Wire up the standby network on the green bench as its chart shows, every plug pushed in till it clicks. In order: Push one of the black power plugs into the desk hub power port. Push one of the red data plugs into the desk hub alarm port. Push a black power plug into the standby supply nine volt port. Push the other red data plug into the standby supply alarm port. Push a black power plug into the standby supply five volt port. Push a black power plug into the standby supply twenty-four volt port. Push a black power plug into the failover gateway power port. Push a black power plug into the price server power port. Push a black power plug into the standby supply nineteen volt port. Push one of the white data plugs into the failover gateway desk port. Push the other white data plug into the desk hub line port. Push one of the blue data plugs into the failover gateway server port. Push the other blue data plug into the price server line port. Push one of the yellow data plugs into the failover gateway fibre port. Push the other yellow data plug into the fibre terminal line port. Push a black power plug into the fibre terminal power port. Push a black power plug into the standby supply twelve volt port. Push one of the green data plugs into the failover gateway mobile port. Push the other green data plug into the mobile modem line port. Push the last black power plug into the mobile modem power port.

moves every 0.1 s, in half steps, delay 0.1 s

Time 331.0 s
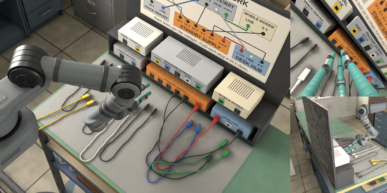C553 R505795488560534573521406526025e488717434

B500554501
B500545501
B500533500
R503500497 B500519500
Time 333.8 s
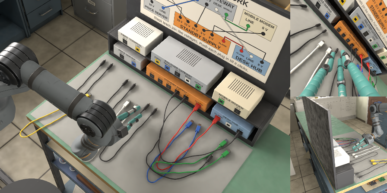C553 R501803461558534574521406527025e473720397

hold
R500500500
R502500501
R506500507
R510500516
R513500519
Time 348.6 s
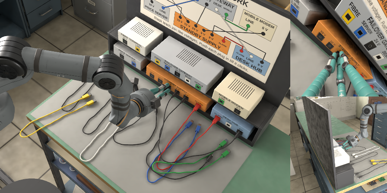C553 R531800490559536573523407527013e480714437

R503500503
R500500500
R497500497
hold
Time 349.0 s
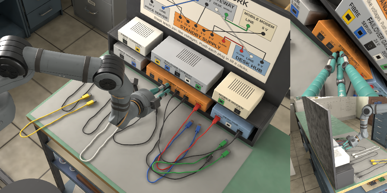C553 R531800490559535573522406527014e480715436

hold
hold
R497500497
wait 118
R497500497500500500511
hold
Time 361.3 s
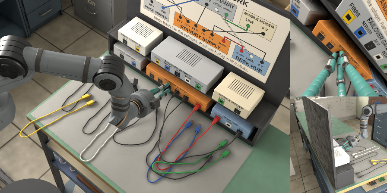C553 R531800490559534573522406527014e480715436

R497500497
hold
R499500497
R488492483e510490483
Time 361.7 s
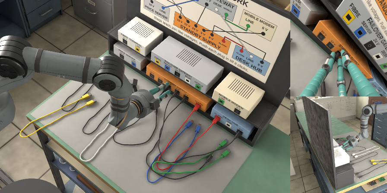C553 R531800490559534573522406527025e480715436

R471482463
R458480439500498500500
R450484422500496500500
R448492411502494501500
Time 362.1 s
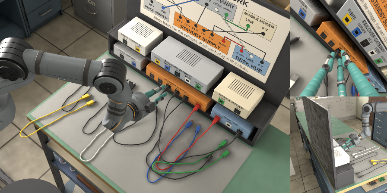C553 R524796480559535573522406527025e481711423

R448500406502492501500
R452506408503492499500
R454514413501492498500
R466528440500494500500
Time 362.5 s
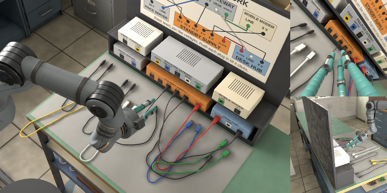C553 R513796461556534575520406527025e477713399

R483538470
R493532492
R499516497
hold
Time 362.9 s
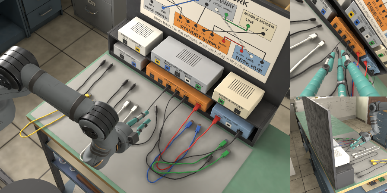C553 R510803455555534577520406528025e475718394

hold
hold
hold
R499490502
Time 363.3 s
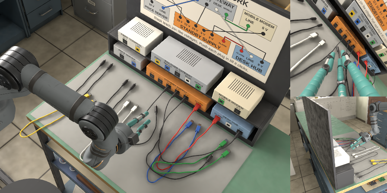C553 R510803454555534577520406528025e475718394

R499478502
R500474500
R500478500
R500488500
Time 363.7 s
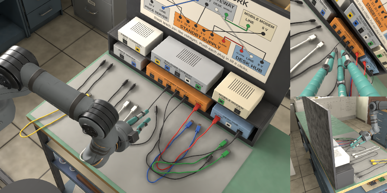C553 R510799455555535576520406528025e476713394

hold
hold
hold
hold
B500495500
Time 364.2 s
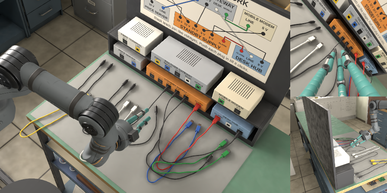C553 R510798455554534576520406528025e476713394

B500483500
B500468500
B500459500
B500460501
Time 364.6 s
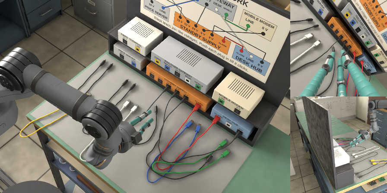C553 R516797449555534576520406528025e484713387

B500472501
hold
hold
hold
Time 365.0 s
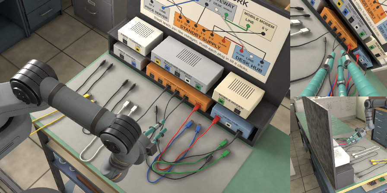C553 R525798442554534577520406528025e490713382

R500500500500500500500
hold
hold
hold
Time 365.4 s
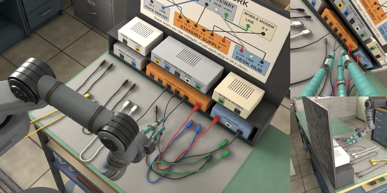C553 R524798443554534577520406528025e490713383

R498498505500490500500
R499498513500480500500
R501498518500472500500
R499496522500468500500
